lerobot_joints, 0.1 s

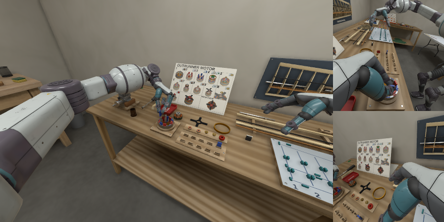R joints -26 123 58 104 129 -30 25, 773 -146 177, -18 65 -74, 97 25 -1, 119, tips 21 -14 152, 30 130 154, 6 130 155. L joints 120 50 -84 65 138 -103 -43, 728 333 94, -66 -13 -74, -20 98 1, 0, tips 21 -47 153, 25 -67 155, 9 -56 79. Torso joints 296. Base. Head 29 32. Camera 252 43 442, 74 40 -54, 48 -88 0
{"right_j1.pos": -25.9, "right_j2.pos": 122.8, "right_j3.pos": 58.3, "right_j4.pos": 104.0, "right_j5.pos": 128.8, "right_j6.pos": -29.9, "right_j7.pos": 25.2, "right_grip.pos": 100, "right_thumb_x.pos": 21.3, "right_thumb_y.pos": -13.6, "right_thumb_z.pos": 151.9, "right_index_x.pos": 29.9, "right_index_y.pos": 129.6, "right_index_z.pos": 153.6, "right_middle_x.pos": 5.8, "right_middle_y.pos": 130.3, "right_middle_z.pos": 154.5, "left_j1.pos": 119.6, "left_j2.pos": 50.0, "left_j3.pos": -83.8, "left_j4.pos": 64.9, "left_j5.pos": 138.1, "left_j6.pos": -102.6, "left_j7.pos": -42.6, "left_grip.pos": 0, "left_thumb_x.pos": 21.2, "left_thumb_y.pos": -47.2, "left_thumb_z.pos": 152.6, "left_index_x.pos": 24.7, "left_index_y.pos": -66.7, "left_index_z.pos": 155.0, "left_middle_x.pos": 8.9, "left_middle_y.pos": -56.1, "left_middle_z.pos": 78.7, "t1.pos": 296.2, "forward.pos": 0.0, "left.pos": 0.0, "turn_left.pos": 0.0, "pan.pos": 28.5, "tilt.pos": 32.5}

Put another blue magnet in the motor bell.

{"right_j1.pos": -25.9, "right_j2.pos": 122.8, "right_j3.pos": 58.3, "right_j4.pos": 104.0, "right_j5.pos": 128.8, "right_j6.pos": -29.9, "right_j7.pos": 25.2, "right_grip.pos": 100, "right_thumb_x.pos": 21.2, "right_thumb_y.pos": -13.5, "right_thumb_z.pos": 151.9, "right_index_x.pos": 30.0, "right_index_y.pos": 129.5, "right_index_z.pos": 153.6, "right_middle_x.pos": 5.7, "right_middle_y.pos": 130.2, "right_middle_z.pos": 154.5, "left_j1.pos": 118.7, "left_j2.pos": 49.8, "left_j3.pos": -83.8, "left_j4.pos": 64.7, "left_j5.pos": 137.0, "left_j6.pos": -102.2, "left_j7.pos": -43.3, "left_grip.pos": 0, "left_thumb_x.pos": 23.1, "left_thumb_y.pos": -59.6, "left_thumb_z.pos": 148.9, "left_index_x.pos": 26.8, "left_index_y.pos": -53.5, "left_index_z.pos": 150.0, "left_middle_x.pos": 8.9, "left_middle_y.pos": -56.2, "left_middle_z.pos": 78.7, "t1.pos": 296.3, "forward.pos": 0.1, "left.pos": 0.1, "turn_left.pos": 0.0, "pan.pos": 28.4, "tilt.pos": 32.5}
